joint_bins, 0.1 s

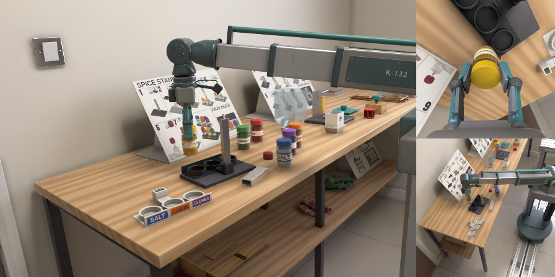R joints 62 99 136 120 0 -98 -16, 380 -629 131, 0 -1 -100, 72 69 0, 44. Torso joints 623. Base. Camera 1072 121 391, -69 -67 -27, -68 73 -7

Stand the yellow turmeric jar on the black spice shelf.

129 129 123 123 128 125 137 91 128 128 128 128
